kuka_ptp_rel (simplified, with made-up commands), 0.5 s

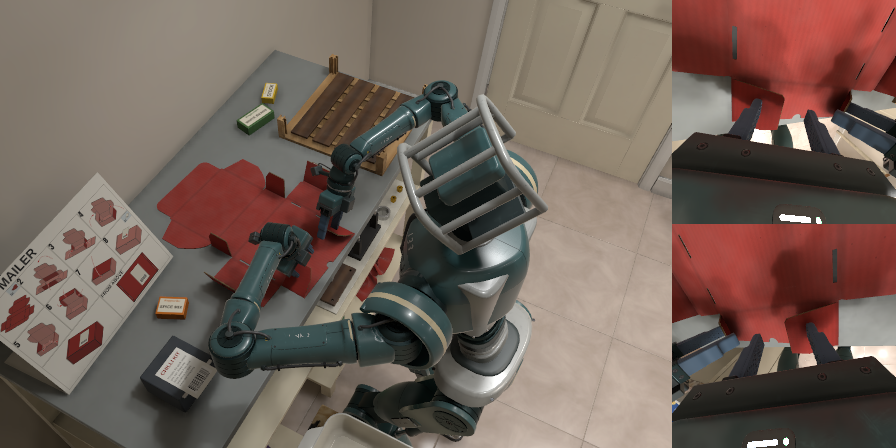R joints 86 42 -95 113 -88 61 -110, 404 -60 57, 0 40 -92, 0 -92 -40, 60. L joints 86 41 -96 113 -88 62 -111, 404 61 56, 0 -38 -92, -1 -92 38, 60. Torso joints 368. Base. Camera -162 762 1365, 34 -51 -79, -84 -55 0

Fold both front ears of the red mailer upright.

R: PTP_REL {A1 -2.32, A2 -0.92, A3 -0.82, A4 -1.04, A5 -2.19, A6 -2.54, A7 -0.15}
R: GRIP(59.9)
L: PTP_REL {A1 -2.50, A2 -0.81, A3 -0.80, A4 -0.88, A5 -2.24, A6 -2.75, A7 -0.13}
